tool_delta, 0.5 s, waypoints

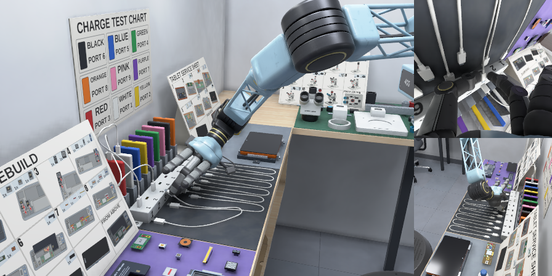R -81 536 993, -60 62 -51, 0 -63 -78, 12, tips 0 -17 176, 30 123 158, 0 19 178, -30 122 159. Base. Camera 574, 0 36 93, 100 -1 0

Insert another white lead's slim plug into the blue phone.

R501500509500500500501t500500500i500502499m500500500r500503497 B500500500
